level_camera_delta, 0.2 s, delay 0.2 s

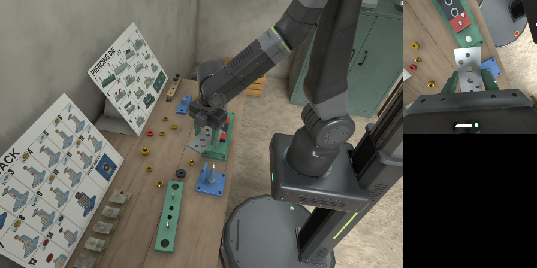R 52 637 637, 0 100 0, 80 0 -60, 54. Base. Camera 775, 4 70 71, 100 -6 0

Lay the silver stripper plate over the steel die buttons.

R543500597500470499490 B500500500
